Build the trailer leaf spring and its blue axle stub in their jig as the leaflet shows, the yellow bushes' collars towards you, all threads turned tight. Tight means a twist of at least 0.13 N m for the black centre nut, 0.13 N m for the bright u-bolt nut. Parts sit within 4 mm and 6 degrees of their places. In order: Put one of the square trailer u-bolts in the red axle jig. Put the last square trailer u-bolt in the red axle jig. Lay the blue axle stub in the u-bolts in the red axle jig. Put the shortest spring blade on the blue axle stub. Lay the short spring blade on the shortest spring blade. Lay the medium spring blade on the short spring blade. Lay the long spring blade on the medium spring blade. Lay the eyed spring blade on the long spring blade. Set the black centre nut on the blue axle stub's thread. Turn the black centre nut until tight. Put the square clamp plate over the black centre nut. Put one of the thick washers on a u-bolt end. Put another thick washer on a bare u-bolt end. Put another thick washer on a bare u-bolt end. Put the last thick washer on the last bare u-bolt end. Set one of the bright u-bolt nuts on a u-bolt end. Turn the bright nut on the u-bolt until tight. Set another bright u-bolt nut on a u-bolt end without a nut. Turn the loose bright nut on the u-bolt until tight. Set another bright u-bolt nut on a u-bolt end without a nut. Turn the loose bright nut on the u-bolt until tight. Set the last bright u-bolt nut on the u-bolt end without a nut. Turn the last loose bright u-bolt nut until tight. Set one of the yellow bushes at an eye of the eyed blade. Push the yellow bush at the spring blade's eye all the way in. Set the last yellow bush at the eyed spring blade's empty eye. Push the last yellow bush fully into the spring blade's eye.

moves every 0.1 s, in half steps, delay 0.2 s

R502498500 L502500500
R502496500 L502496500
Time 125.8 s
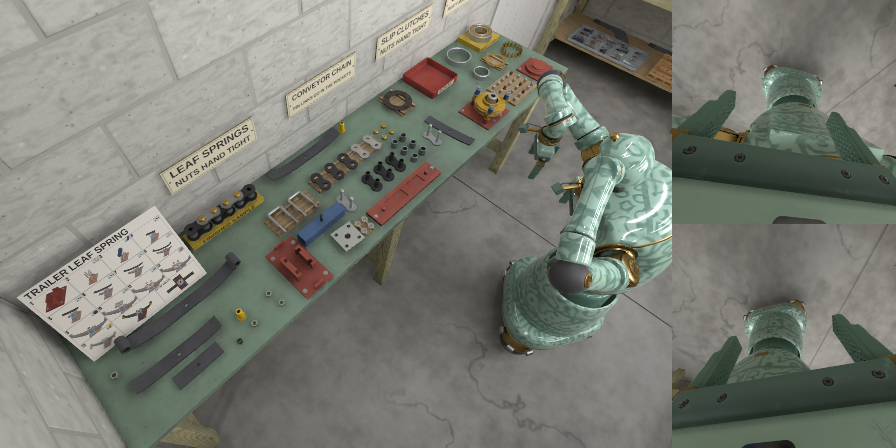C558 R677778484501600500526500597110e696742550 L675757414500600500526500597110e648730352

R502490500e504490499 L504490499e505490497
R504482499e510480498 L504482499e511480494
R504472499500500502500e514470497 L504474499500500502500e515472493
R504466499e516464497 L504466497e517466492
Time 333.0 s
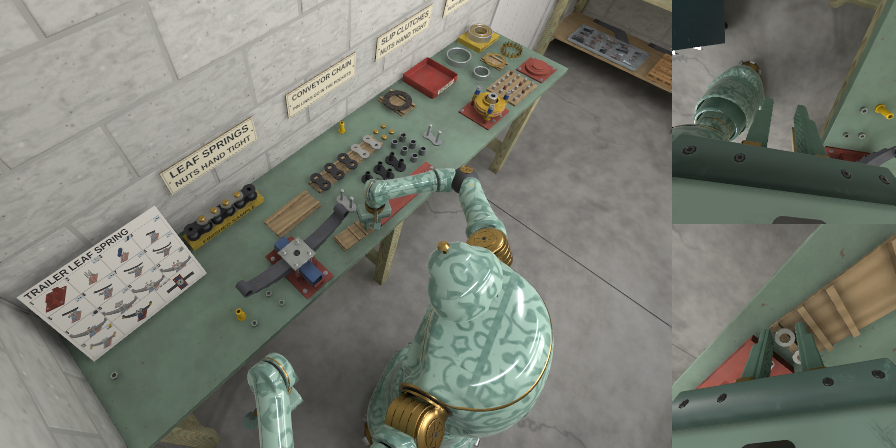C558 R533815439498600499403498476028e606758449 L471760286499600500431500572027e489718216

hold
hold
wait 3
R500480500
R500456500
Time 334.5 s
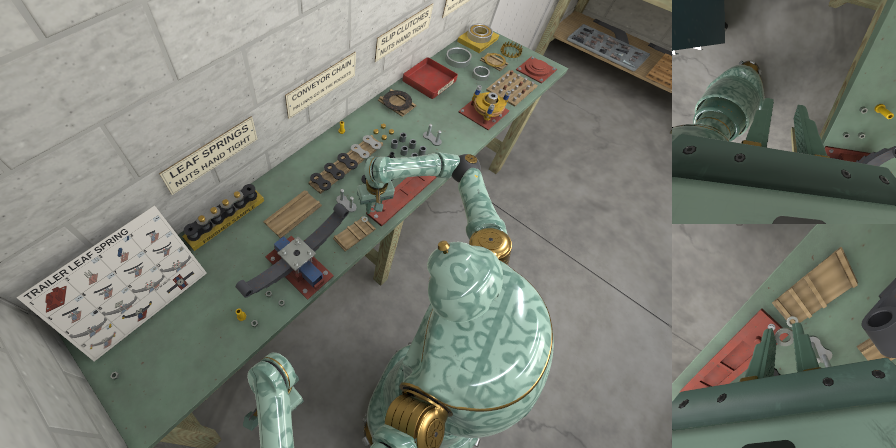C558 R530781436498600499403498476021e598742451 L471760286499600500431500572027e489718216

R415472434
R412488433500500500500
R412498431
R411500429
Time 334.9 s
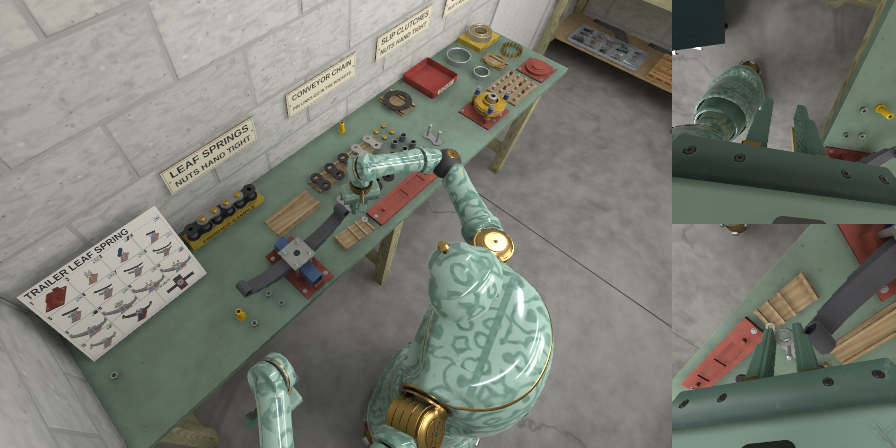C558 R515772424499600499403499476021e578737447 L471760286499600500431500572027e489718216

R409500429
R409500429
R409500429
R411502429e415506426
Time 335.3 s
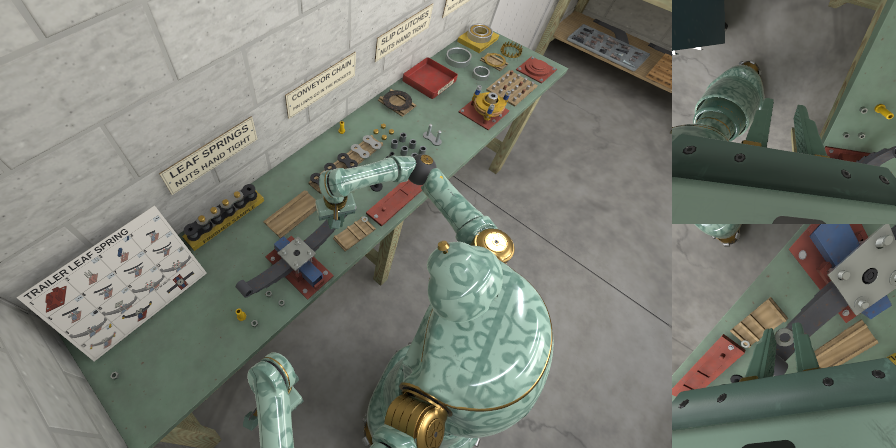C558 R496772409500600499403500476021e558735436 L471760286499600500431500572027e489718216

R412506431
R415514434
R429538445
R451560461
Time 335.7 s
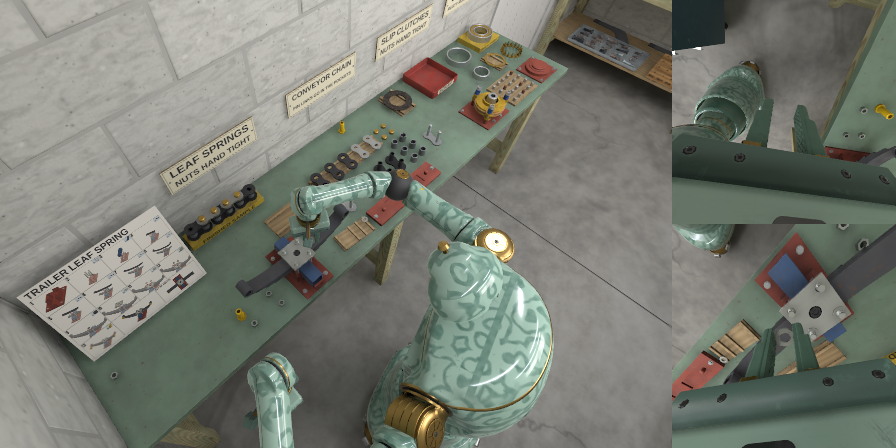C558 R478772395500600499403500476021e541735419 L471760286499600500431500572027e489718216

R475560481
R491544496
R500522500
hold
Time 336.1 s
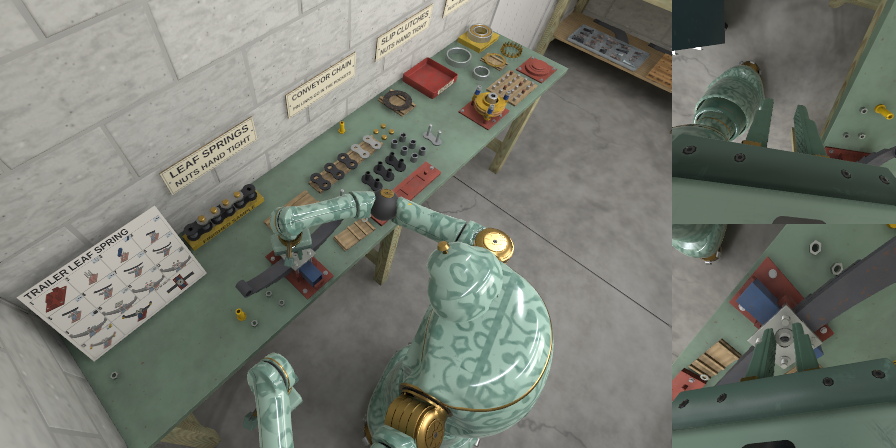C558 R469782388499600499403499476021e536742411 L471760286499600500431500572027e489718216

hold
hold
R500502500
R500504500
R502508500
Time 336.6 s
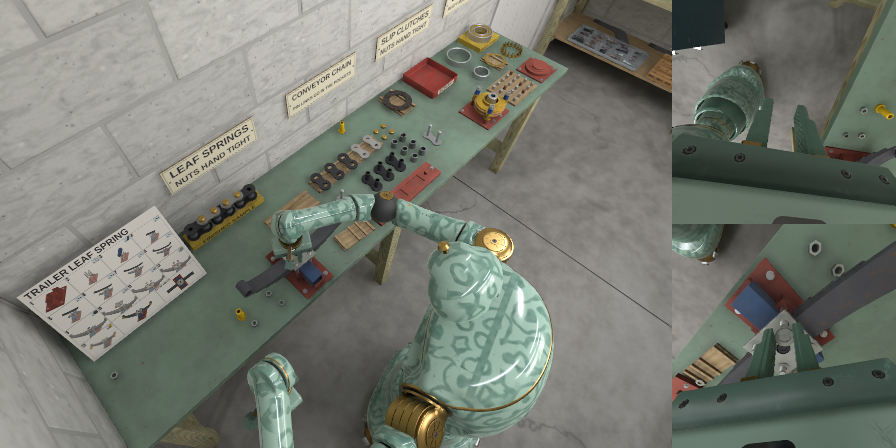C558 R468784388499600499403499476021e536743411 L471760286499600500431500572027e489718216

R502508500
R502510500
R502510500
R502510500
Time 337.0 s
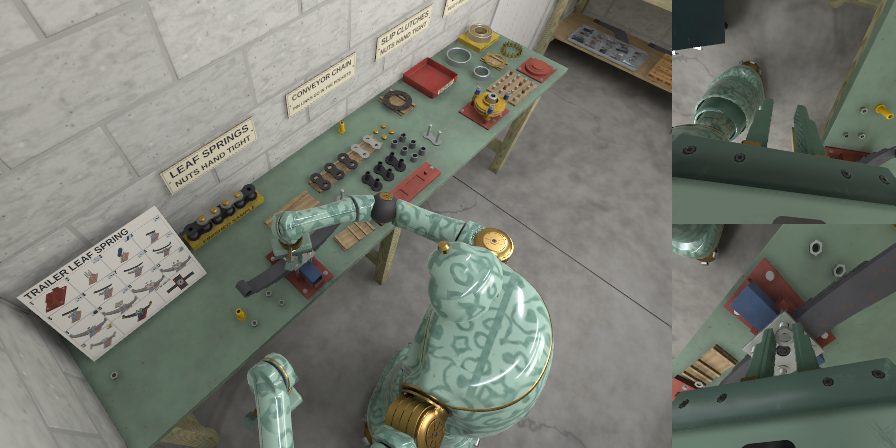C558 R468786388499600499403499476021e536744411 L471760286499600500431500572027e489718216

R502510500
R502510500
R502510500
R502510500
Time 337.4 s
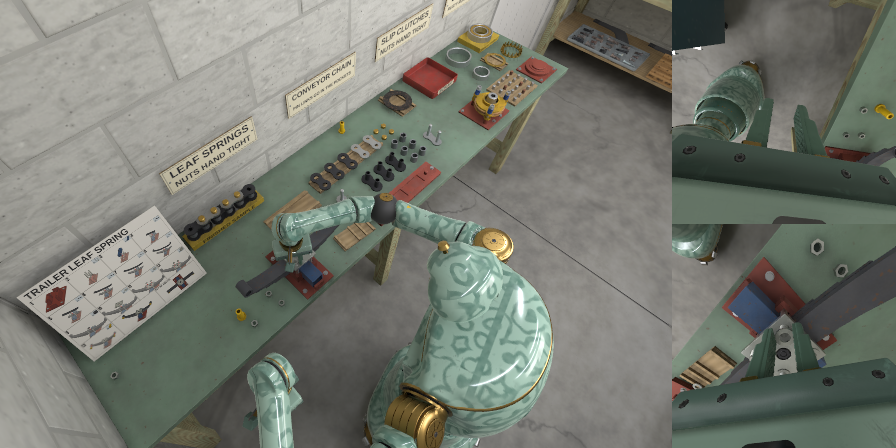C558 R469788388499600499403499476021e537746412 L471760286499600500431500572027e489718216

R502510500
R502508500
R502508500
R500510500
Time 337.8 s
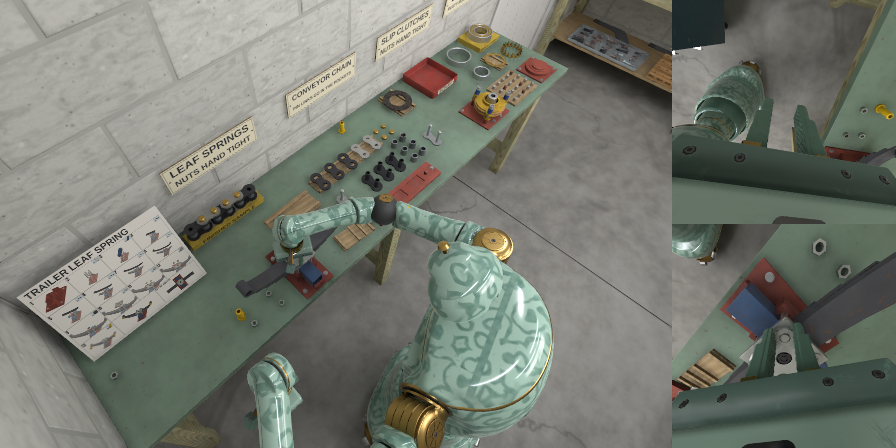C558 R469791388499600499403499476021e537747412 L471760286499600500431500572027e489718216

R500510500
R500510500
R502508500
R500500500
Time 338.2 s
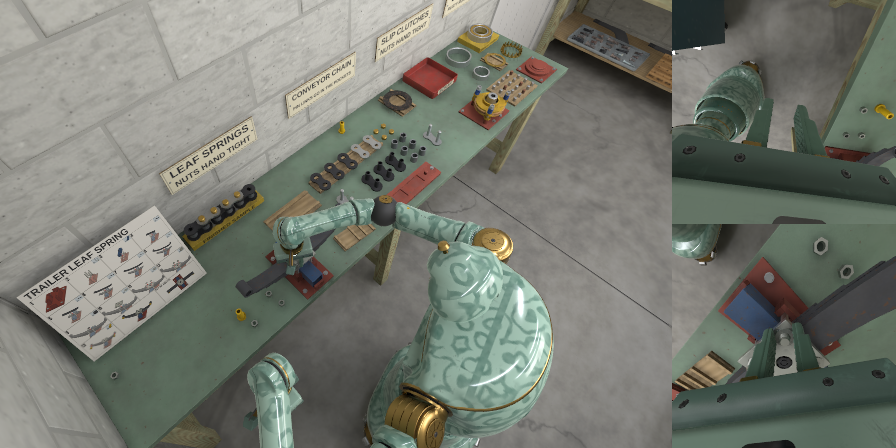C558 R469792388499600499403499476021e537748412 L471760286499600500431500572027e489718216

hold
hold
R502500500
hold
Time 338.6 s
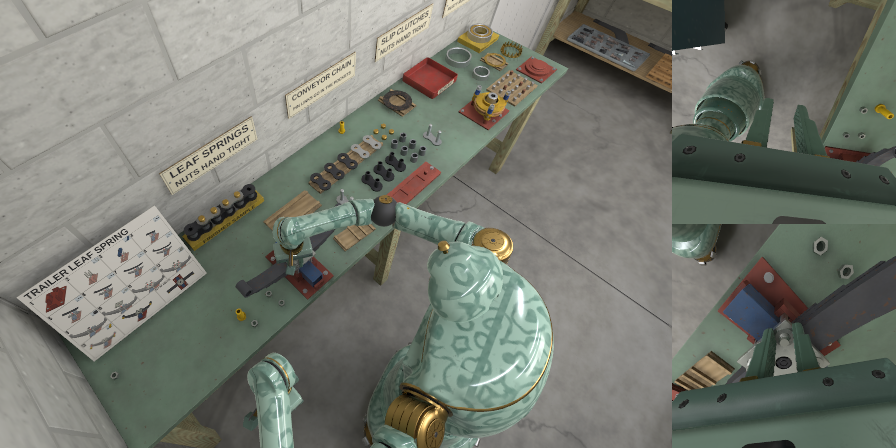C558 R469792388499600499403499476021e537748412 L471760286499600500431500572027e489718216

hold
R502500500500500500510
R502498500
R502494500
R500478500
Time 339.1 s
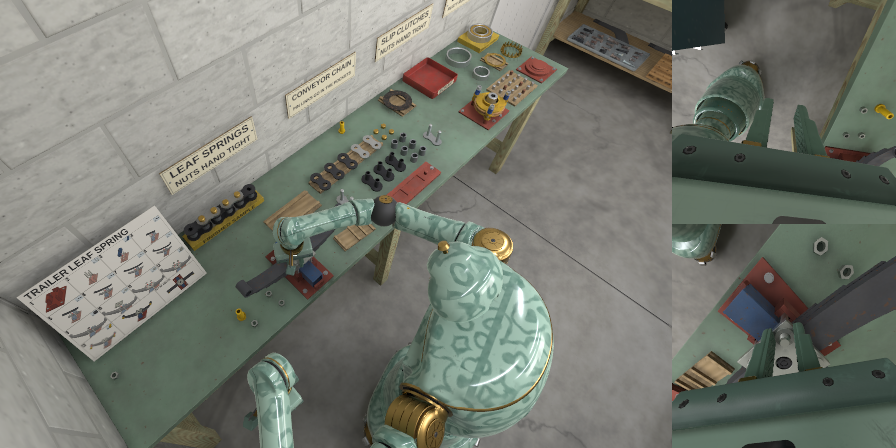C558 R469792388499600499403499476031e537748412 L471760286499600500431500572027e489718216

R500458500500502500500
R505428503498512500500
R513410512500524500500
R538430537500530500500
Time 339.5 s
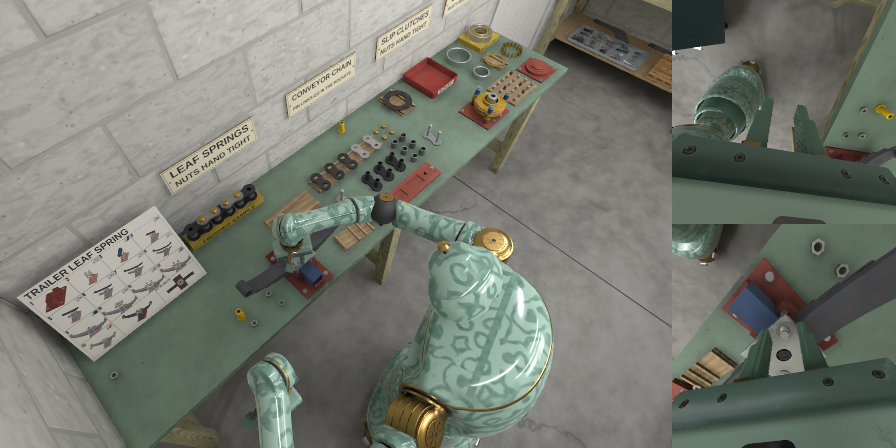C558 R469784388499600498402499479031e537743412 L471760286499600500431500572027e489718216

R564464562500532498500
R578490578500532498500
R581496581500530498500
R582500579500528498500
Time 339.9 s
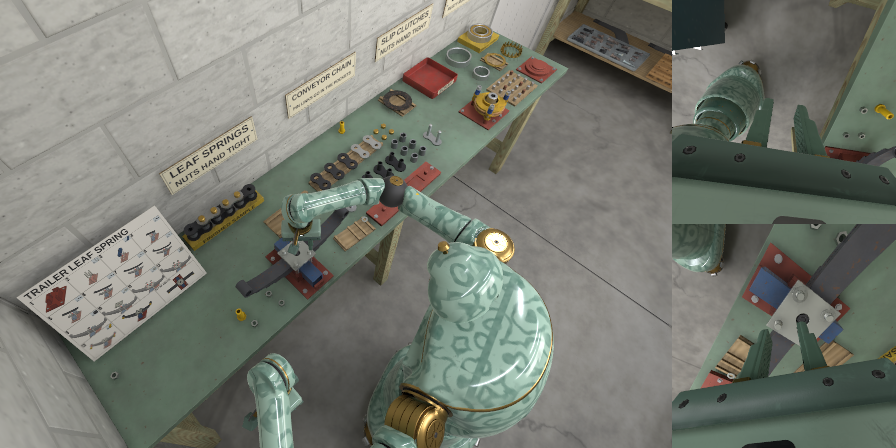C558 R480774399499600499400499501031e546736425 L471760286499600500431500572027e489718216

R582500579500528498500
R582502579500530498500
R582502579500530498500
R581500581500530498500
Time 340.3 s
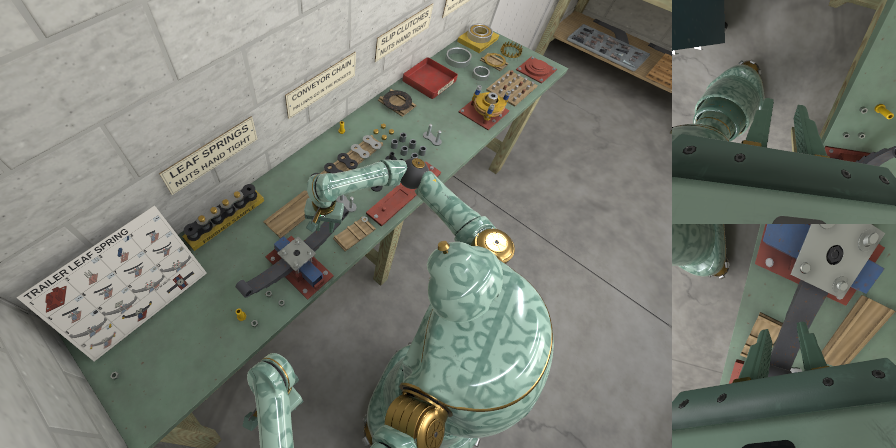C558 R496774415499600498402499522031e563735440 L471760286499600500431500572027e490718216

R581500581500528500500
R582506579500530500500
R580516577500532498500
R572534571500534498500
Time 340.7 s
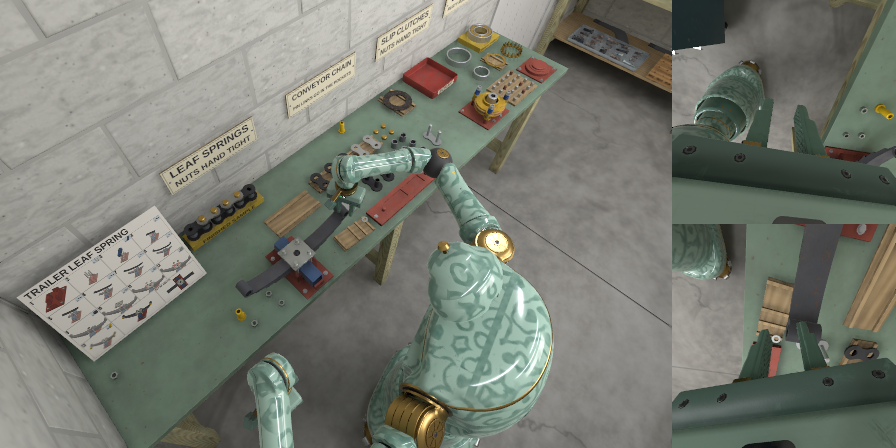C558 R513775432498600498409499542031e583735448 L471760286499600500431499572027e489718216

R562554562500536498500
R548578545500538498500
R533592530500536500500
R515596515502532500500
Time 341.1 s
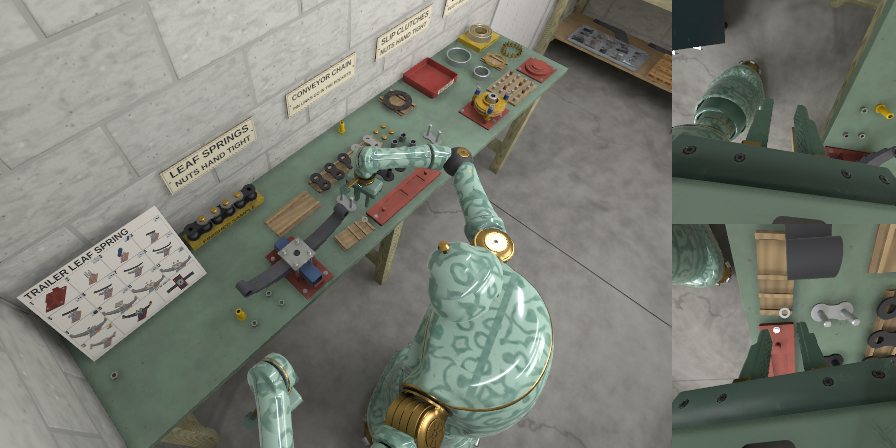C558 R525786445499600498423500564031e597739451 L471760286499600500431499572027e489718216

R505590505502524500500
R502568500500516500500
R502542500
R500518500
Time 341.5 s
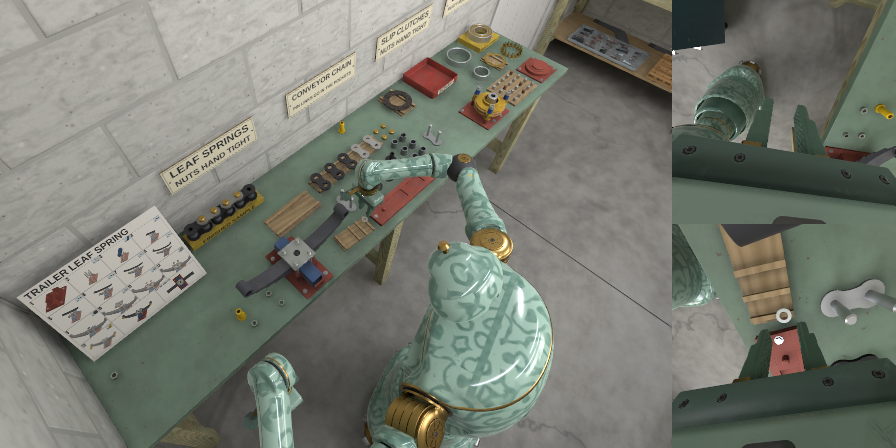C558 R527804447499600498437501577031e600747451 L471760286499600500431500572027e489718216

hold
R500498498
hold
hold
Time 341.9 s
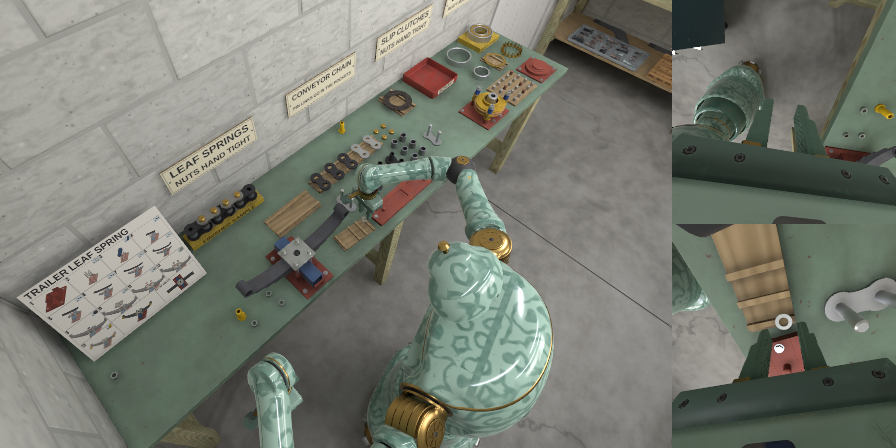C558 R527807447499600498437501578031e600748451 L471760286499600500431500572027e489718216

hold
R500510500
R502522500502500502500
R502532500
R502532500
R500526500
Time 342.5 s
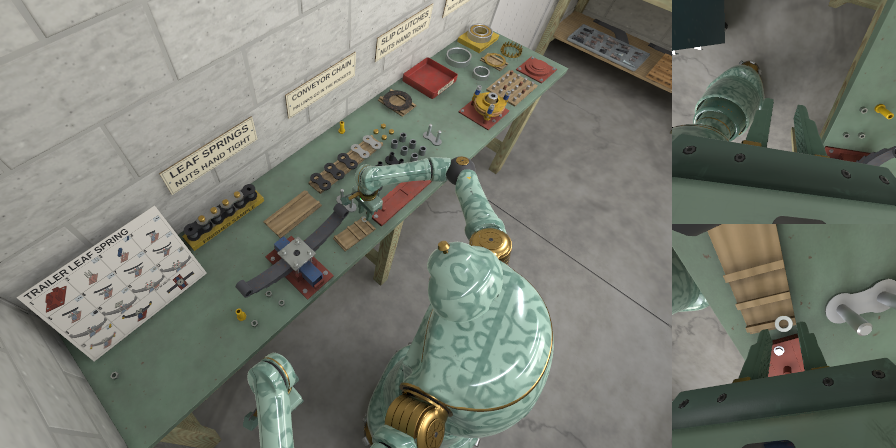C558 R527810447498600499437499578031e600749451 L471760286499600500431500572027e489718216

R500518500
R500508500
hold
R502500500500500500469
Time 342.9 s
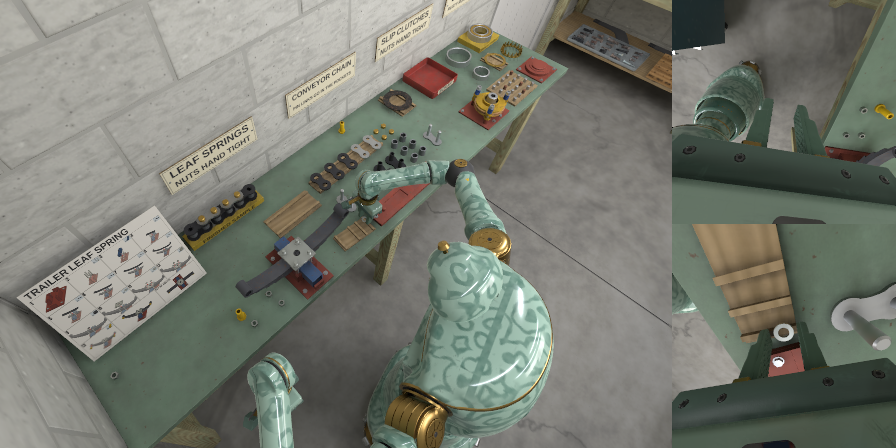C558 R527815447498600499437499578031e600751450 L471760286499600500431500572027e489718216

hold
hold
R500500500
hold
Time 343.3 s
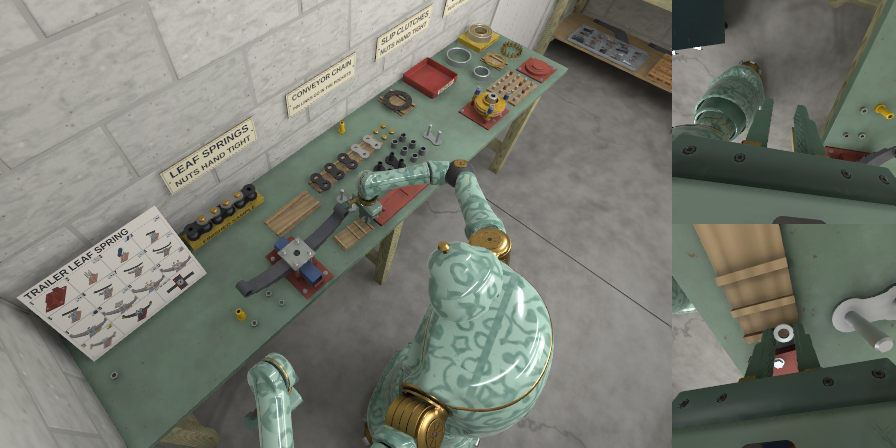C558 R527815447498600499437499578023e600751450 L471760286499600500431500572027e489718216

hold
R500480500
R500458500
R500424500
R502402498
R502388500
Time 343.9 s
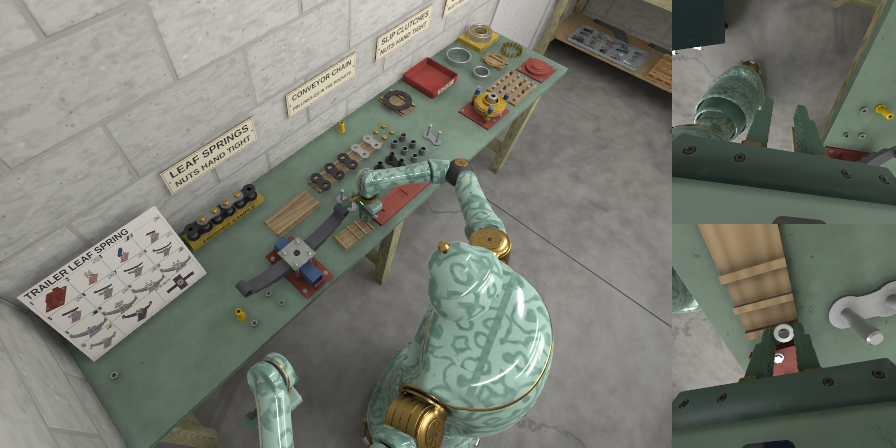C558 R527809447498600499437499578023e600748451 L471760286499600500431500572027e489718216

R502388500
R500388500
R500388498
R495388495
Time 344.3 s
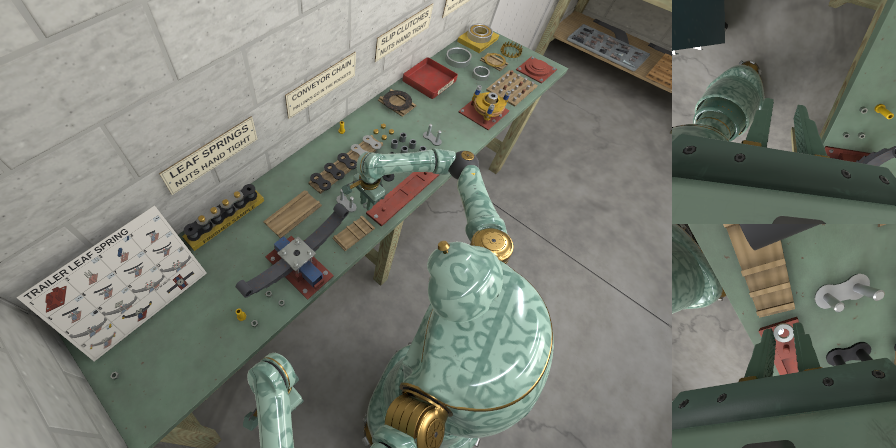C558 R527786447498600499437499578023e600739451 L471760286499600500431500572027e489718216

R487390488
R471400471
R456414456
R441438441
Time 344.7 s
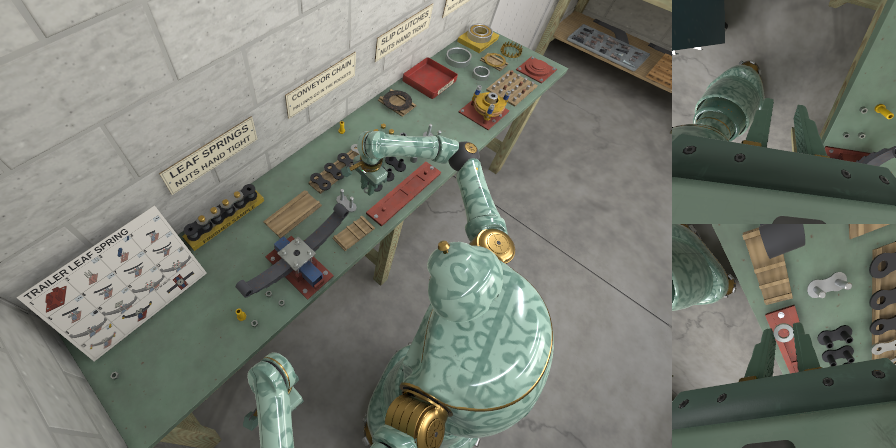C558 R526763445498600499437500578023e594727450 L471760286499600500431500572027e489718216

R430462429
R422482422
R420494421
R420498421
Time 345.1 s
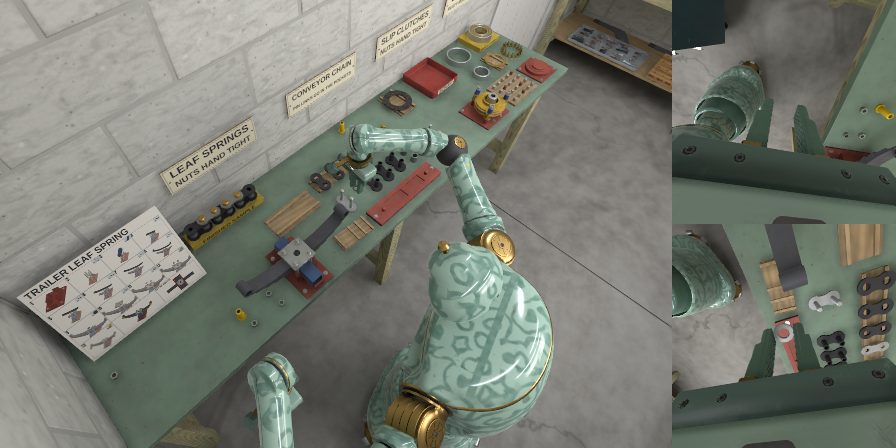C558 R513752432499600499437500577023e579719444 L471760286499600500431500572027e489718216

R420502423
R420506423
R422516422
R428534429
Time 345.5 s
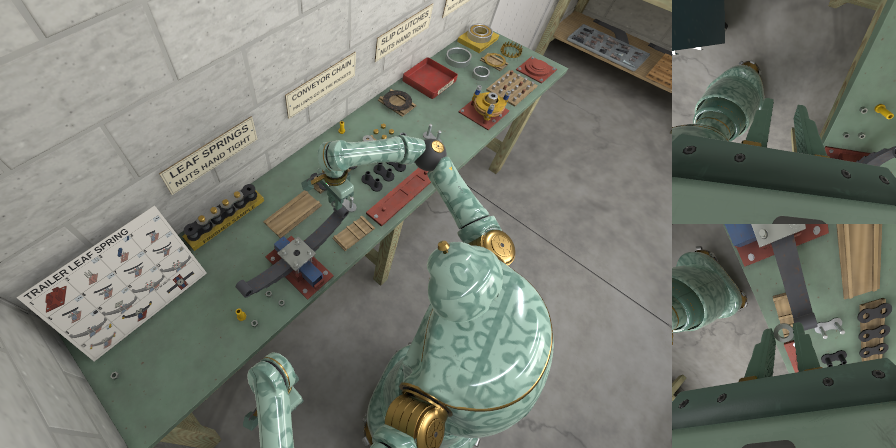C558 R496752416499600499437501578023e561716434 L471760286499600500431500572027e489718216

R436558438
R452582455e453560473
R469598472
R487602486
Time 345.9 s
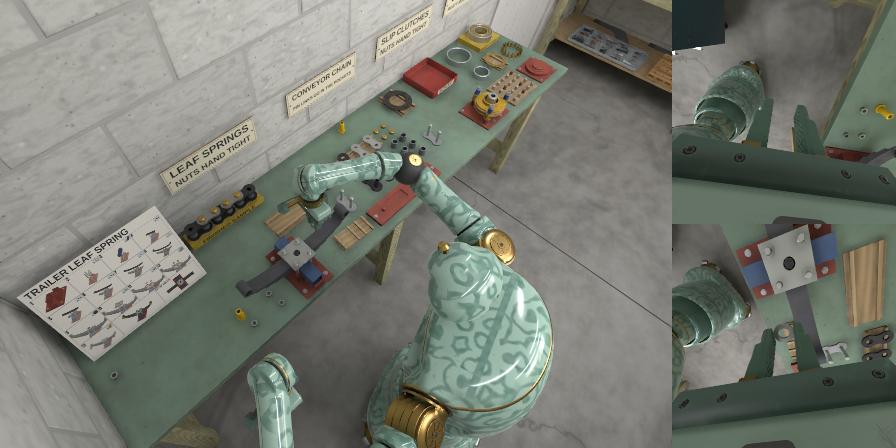C558 R482760402499600499437501578023e548722425 L471760286499600500431500572027e489718216

R497594496
R502570500
R502544500500500500500
R502520500
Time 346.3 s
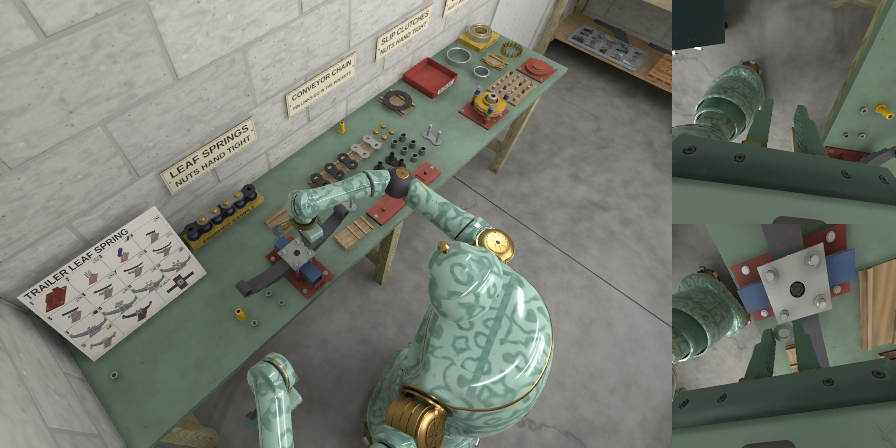C558 R479780399499600499437500578023e546735426 L471760286499600500431500572027e489718216

hold
hold
hold
R500500500
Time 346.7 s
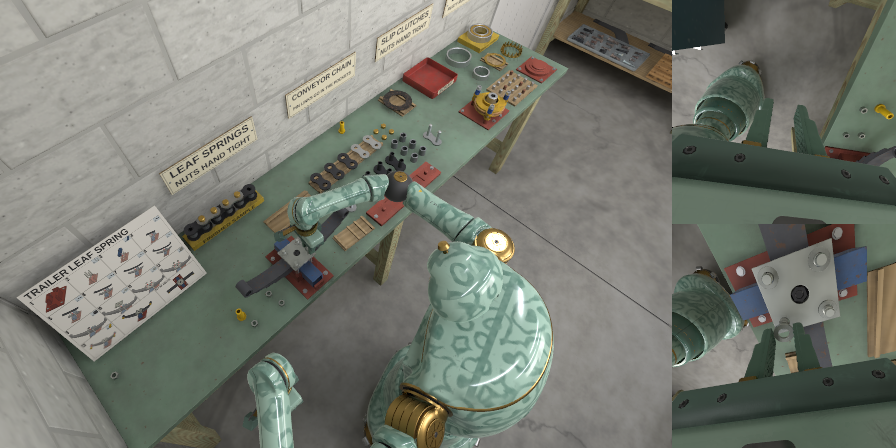C558 R479784399499600499437500578023e546736426 L471760286499600500431500572027e490718216

R500504500
R500508500
R502510500
R502510500
R502510500
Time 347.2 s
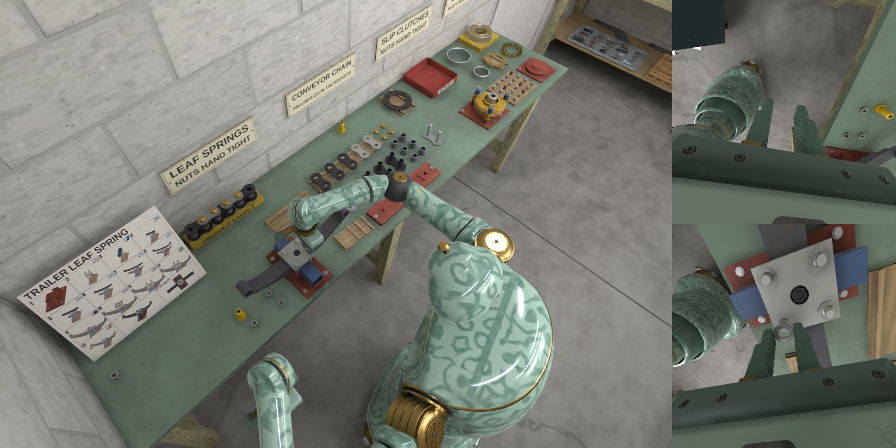C558 R479786399499600499437500578023e546738426 L471760286499600500431500572027e489718216

R500510500
R500510500
R502510500
R502510500
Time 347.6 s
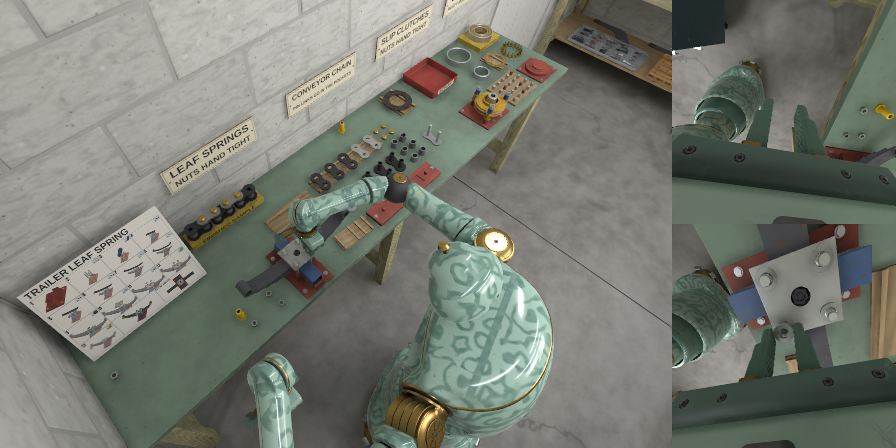C558 R479788399499600499437500578023e546739426 L471760286499600500431500572027e489718216

R502510500
R500510500
R500510500
R500510500
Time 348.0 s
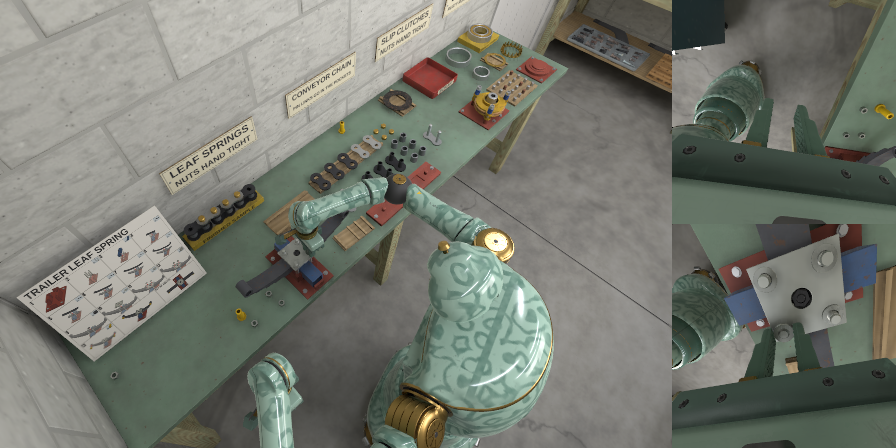C558 R479790399499600499437500578023e547740426 L471760286499600500431500572027e489718216

R502510500
R502510500
R500506500
R500500500
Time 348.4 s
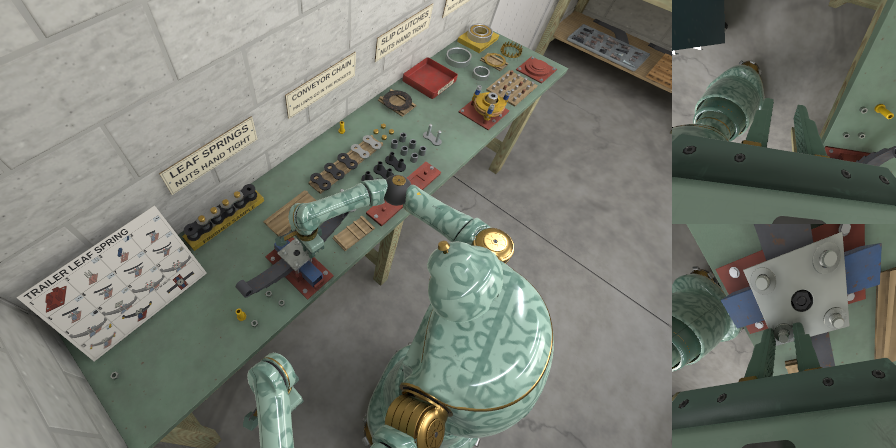C558 R479792399499600499437500578023e547742426 L471760286499600500431500572027e489718216

hold
hold
hold
hold
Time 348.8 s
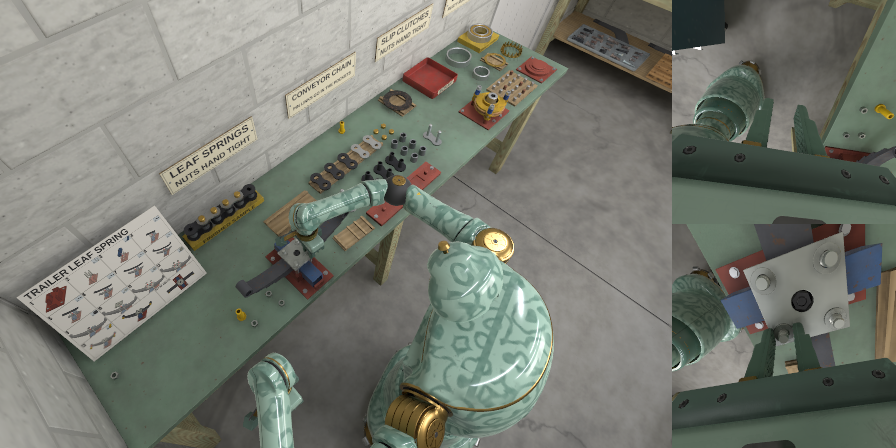C558 R479792399499600499437500578023e547741426 L471760286499600500431500572027e489718216

hold
R500500500500500500510 L500500502500500500503
R500498500500500500508 L499508515
R502494500 L494518532500498500500
R502478500 L492532557505488495500
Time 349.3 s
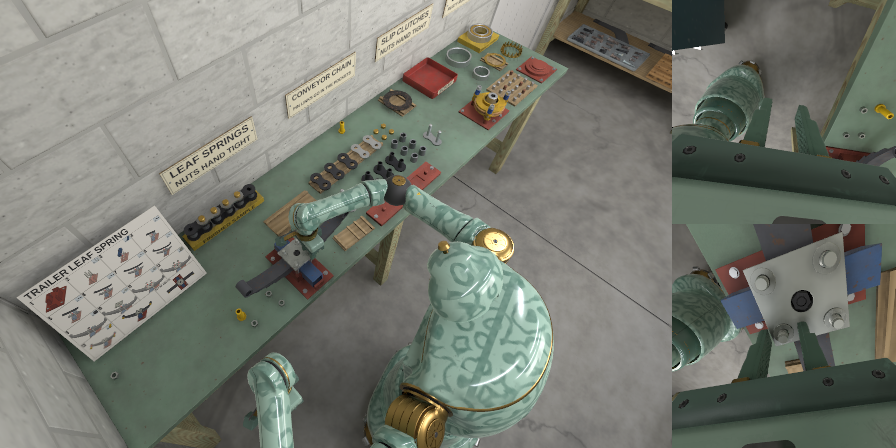C558 R479792399499600499437500578031e547741426 L471761287499600500431500572030e489718217

R507458503500502500500 L489544576509476492500
R526436509500506500500 L488550586512468491500
R551426518500510500500 L488552590514466491500
R578438529500512500500 L489550592514466491500
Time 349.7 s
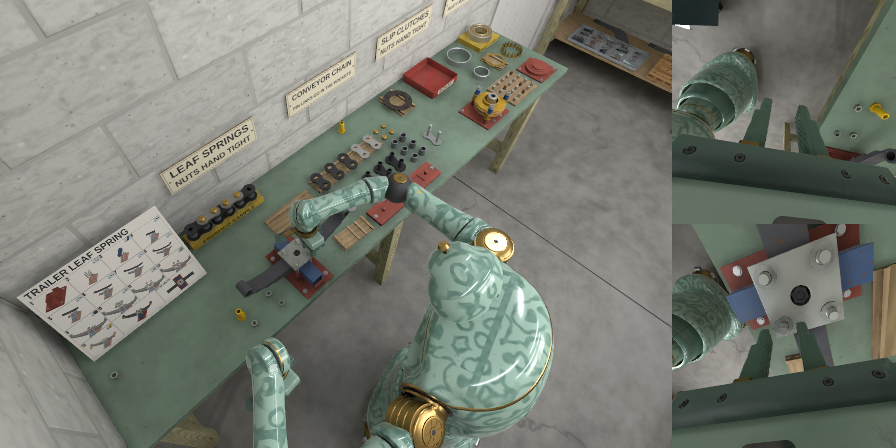C558 R481785400499600499438500579031e548736427 L469770302504600505422500562030e481717227

R598458537500512500500 L487550593515466493500
R606470539498512498500 L485552593517466494500
R606470539498512498500 L485552593517466494500
R606470537500512498500 L485550591517466494500
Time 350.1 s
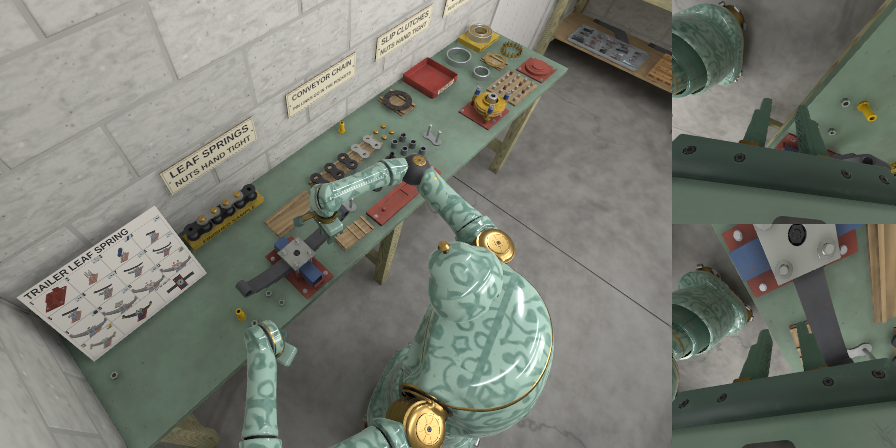C558 R499775407498600499445500584031e564729440 L466780322508598516409500542030e474721240

R608472538500512498500 L485550591518468496500
R608472538500512498500 L485550593518468498500e482530559
R608470538500512498500 L483550594518466498500e484536561
R608470538500512498500 L482550590518466498500e488540558
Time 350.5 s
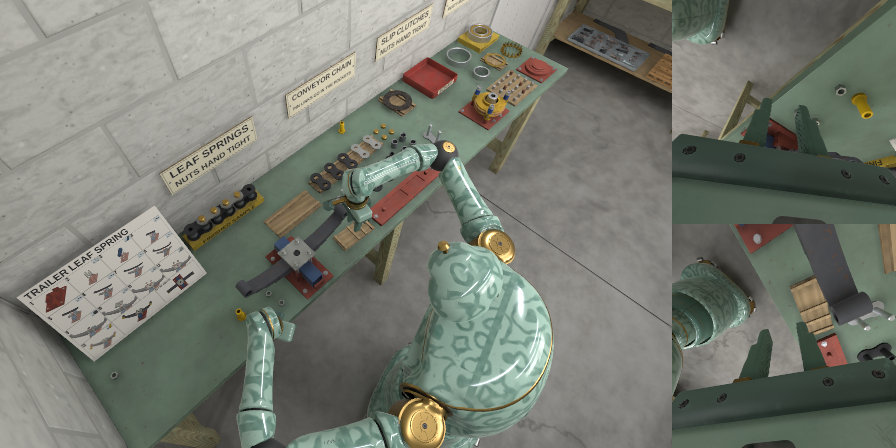C558 R521769415498600499453500588031e585725448 L463791341506595529402501520030e469728252

R606472537500512498500 L481554586518466500500
R599472534500512498500 L483554575517468503500
R591476532500512498500 L486554560515472503500
R569482524 L490542541511482502500
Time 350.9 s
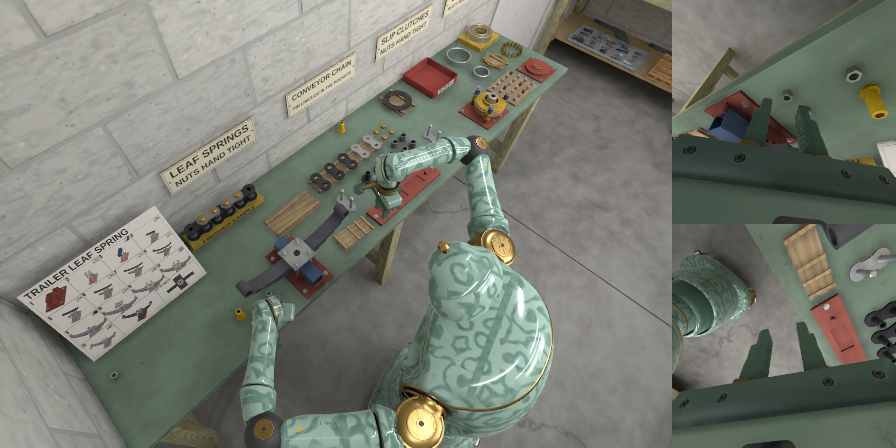C558 R542763423497600499460500592031e608725450 L460802359500591541400501496030e466737264

R544488515 L494528522
R522494506 L496514509
hold
hold
